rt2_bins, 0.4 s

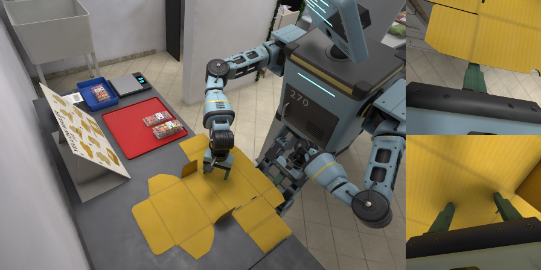R 519 -50 875, 0 0 -100, 62 -78 0, 79. L 325 115 843, 56 0 -83, -3 -100 -1, 0. Base. Camera 972 370 1734, -45 -53 -72, -81 58 9

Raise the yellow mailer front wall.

0 128 128 128 128 128 128 71 141 128 166 129 185 129 255 128 128 128
